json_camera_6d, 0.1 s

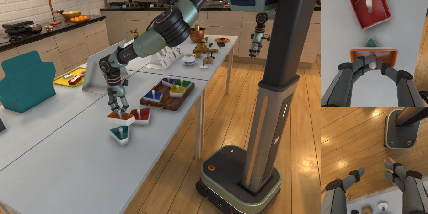R 637 -349 1447, 8 85 53, -72 41 -56, 44, tips 0 -31 145, 12 30 147, -12 30 146. L -188 19 1015, 7 85 53, 83 24 -50, 6, tips 0 11 144, 12 -10 145, -12 -14 146. Base. Camera 686, -7 -85 -53
{"right": {"position": [0.637, -0.349, 1.447], "rotation": [0.693, 0.336, -0.638, -0.717, 0.413, -0.561], "gripper": 0.044, "thumb": [0.000, -0.031, 0.145], "index": [0.012, 0.030, 0.147], "middle": [-0.012, 0.030, 0.146]}, "left": {"position": [-0.188, 0.019, 1.015], "rotation": [0.553, -0.475, 0.684, 0.830, 0.243, -0.502], "gripper": 0.006, "thumb": [0.000, 0.011, 0.144], "index": [0.012, -0.010, 0.145], "middle": [-0.012, -0.014, 0.146]}, "base": [0.000, 0.000, 0.000]}

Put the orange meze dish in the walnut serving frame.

{"right": {"position": [0.636, -0.349, 1.446], "rotation": [0.693, 0.336, -0.638, -0.717, 0.415, -0.560], "gripper": 0.045, "thumb": [0.000, -0.031, 0.145], "index": [0.012, 0.031, 0.147], "middle": [-0.012, 0.030, 0.146]}, "left": {"position": [-0.177, 0.006, 1.034], "rotation": [0.689, -0.426, 0.587, 0.721, 0.321, -0.614], "gripper": 0.000, "thumb": [0.000, -0.001, 0.138], "index": [0.012, -0.005, 0.143], "middle": [-0.012, 0.001, 0.139]}, "base": [0.000, 0.000, 0.000]}
